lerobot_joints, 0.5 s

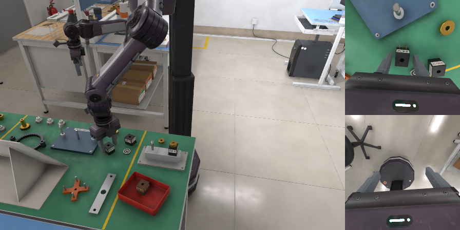R joints -2 1 -18 98 6 -96 12, 427 -119 937, 0 0 -100, 0 -100 0, 110. L joints 25 71 -75 88 -41 -16 42, 306 423 834, 0 0 -100, -82 -57 0, 50. Torso joints 931. Base. Camera 233 1232 1560, -19 -78 -59, -97 23 1
{"right_j1.pos": -1.7, "right_j2.pos": 1.2, "right_j3.pos": -18.1, "right_j4.pos": 97.7, "right_j5.pos": 6.3, "right_j6.pos": -95.7, "right_j7.pos": 11.9, "right_grip.pos": 100, "left_j1.pos": 25.5, "left_j2.pos": 70.9, "left_j3.pos": -75.2, "left_j4.pos": 88.0, "left_j5.pos": -41.1, "left_j6.pos": -16.0, "left_j7.pos": 41.7, "left_grip.pos": 46, "t1.pos": 930.7, "forward.pos": 0.0, "left.pos": 0.0, "turn_left.pos": 0.0}

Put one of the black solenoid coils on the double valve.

{"right_j1.pos": -1.7, "right_j2.pos": 1.2, "right_j3.pos": -18.1, "right_j4.pos": 97.7, "right_j5.pos": 6.3, "right_j6.pos": -95.7, "right_j7.pos": 11.9, "right_grip.pos": 100, "left_j1.pos": 25.2, "left_j2.pos": 70.4, "left_j3.pos": -75.3, "left_j4.pos": 87.2, "left_j5.pos": -40.6, "left_j6.pos": -15.8, "left_j7.pos": 41.3, "left_grip.pos": 9, "t1.pos": 930.6, "forward.pos": 0.0, "left.pos": -0.1, "turn_left.pos": 0.0}
